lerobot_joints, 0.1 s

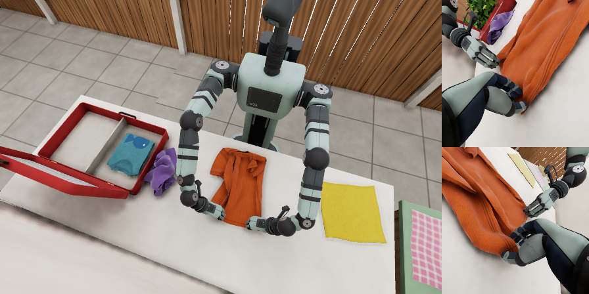R joints 98 7 28 47 -14 -54 -83, 600 -61 29, -1 1 -100, -4 100 1, 31, tips 12 18 104, 18 62 105, 3 62 105, -11 62 102. L joints 97 7 -3 44 -56 -40 -52, 590 124 14, 0 0 -100, -4 100 0, 17, tips 13 -24 104, 18 -54 105, 3 -54 105, -11 -53 102. Torso joints 688. Base. Camera 826 46 1082, -46 -16 -87, -33 94 0
{"right_j1.pos": 97.7, "right_j2.pos": 7.4, "right_j3.pos": 28.3, "right_j4.pos": 47.4, "right_j5.pos": -14.1, "right_j6.pos": -54.2, "right_j7.pos": -83.4, "right_grip.pos": 39, "right_thumb_x.pos": 12.4, "right_thumb_y.pos": 17.7, "right_thumb_z.pos": 104.1, "right_index_x.pos": 17.8, "right_index_y.pos": 61.6, "right_index_z.pos": 104.9, "right_middle_x.pos": 3.1, "right_middle_y.pos": 61.7, "right_middle_z.pos": 104.9, "right_ring_x.pos": -10.5, "right_ring_y.pos": 61.9, "right_ring_z.pos": 102.2, "left_j1.pos": 96.7, "left_j2.pos": 6.7, "left_j3.pos": -2.9, "left_j4.pos": 43.8, "left_j5.pos": -55.6, "left_j6.pos": -40.0, "left_j7.pos": -52.5, "left_grip.pos": 21, "left_thumb_x.pos": 12.6, "left_thumb_y.pos": -24.0, "left_thumb_z.pos": 104.3, "left_index_x.pos": 17.8, "left_index_y.pos": -53.7, "left_index_z.pos": 105.4, "left_middle_x.pos": 3.0, "left_middle_y.pos": -53.9, "left_middle_z.pos": 104.8, "left_ring_x.pos": -10.8, "left_ring_y.pos": -53.2, "left_ring_z.pos": 102.4, "t1.pos": 688.4, "forward.pos": 0.0, "left.pos": 0.0, "turn_left.pos": 0.0}

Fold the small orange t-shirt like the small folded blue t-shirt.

{"right_j1.pos": 97.6, "right_j2.pos": 7.3, "right_j3.pos": 28.4, "right_j4.pos": 47.2, "right_j5.pos": -14.1, "right_j6.pos": -54.3, "right_j7.pos": -83.4, "right_grip.pos": 31, "right_thumb_x.pos": 12.4, "right_thumb_y.pos": 20.2, "right_thumb_z.pos": 104.1, "right_index_x.pos": 17.8, "right_index_y.pos": 57.6, "right_index_z.pos": 104.9, "right_middle_x.pos": 3.1, "right_middle_y.pos": 58.4, "right_middle_z.pos": 105.0, "right_ring_x.pos": -10.5, "right_ring_y.pos": 56.9, "right_ring_z.pos": 102.2, "left_j1.pos": 96.6, "left_j2.pos": 6.4, "left_j3.pos": -2.9, "left_j4.pos": 43.8, "left_j5.pos": -55.3, "left_j6.pos": -39.8, "left_j7.pos": -52.4, "left_grip.pos": 12, "left_thumb_x.pos": 12.6, "left_thumb_y.pos": -28.0, "left_thumb_z.pos": 104.3, "left_index_x.pos": 17.8, "left_index_y.pos": -48.7, "left_index_z.pos": 105.4, "left_middle_x.pos": 3.0, "left_middle_y.pos": -49.9, "left_middle_z.pos": 104.8, "left_ring_x.pos": -10.8, "left_ring_y.pos": -47.2, "left_ring_z.pos": 102.4, "t1.pos": 688.2, "forward.pos": -0.1, "left.pos": 0.0, "turn_left.pos": 0.0}
